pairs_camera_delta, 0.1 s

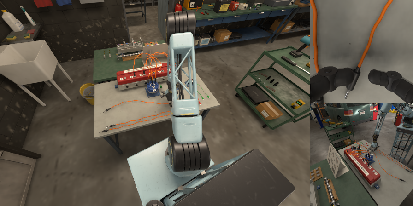R 139 -8 1166, -2 53 85, -28 -82 50, 21, tips 0 -23 158, 30 125 157, 0 21 160, -30 125 157. Base. Camera 974, 0 -59 -81

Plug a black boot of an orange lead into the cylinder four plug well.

position x=+12 y=+1 z=+3 rotation rx=+1.1 ry=+5.4 rz=+4.4 grip=-1 thumb thumb_x=+0 thumb_y=+0 thumb_z=+0 index index_x=+0 index_y=+0 index_z=+0 middle middle_x=+0 middle_y=+0 middle_z=+0 ring ring_x=+0 ring_y=+0 ring_z=+0 | base forward=+0 left=+0 turn_left=+0.0
